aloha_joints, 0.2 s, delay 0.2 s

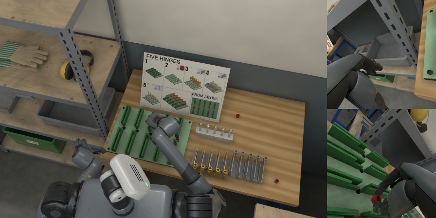R joints 15 18 -36 112 19 -70 -13, 534 -23 97, 22 -10 -97, 56 83 4, 4, tips 16 31 124, 25 59 125, 6 45 65, -13 42 58. L joints -26 26 -20 132 -17 -79 60, 385 294 56, 0 0 -100, -82 -57 0, 96, tips 17 13 122, 29 -106 123, 6 -107 125, -18 -107 121. Torso joints 784. Base. Camera -193 -179 1537, 50 8 -86, 11 -99 -3
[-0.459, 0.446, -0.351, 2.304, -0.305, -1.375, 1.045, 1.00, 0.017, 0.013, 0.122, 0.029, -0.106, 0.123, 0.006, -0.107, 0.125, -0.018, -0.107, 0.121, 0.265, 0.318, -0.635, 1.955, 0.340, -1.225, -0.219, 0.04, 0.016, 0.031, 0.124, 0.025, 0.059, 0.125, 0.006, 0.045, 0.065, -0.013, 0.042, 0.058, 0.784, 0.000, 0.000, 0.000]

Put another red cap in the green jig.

[-0.458, 0.445, -0.351, 2.304, -0.305, -1.376, 1.045, 1.00, 0.017, 0.013, 0.122, 0.029, -0.106, 0.123, 0.006, -0.107, 0.125, -0.018, -0.107, 0.121, 0.466, 0.219, -0.783, 1.737, 0.417, -1.142, -0.237, 0.00, 0.018, 0.038, 0.122, 0.025, 0.052, 0.123, 0.006, 0.044, 0.065, -0.013, 0.042, 0.058, 0.784, 0.000, 0.000, 0.000]
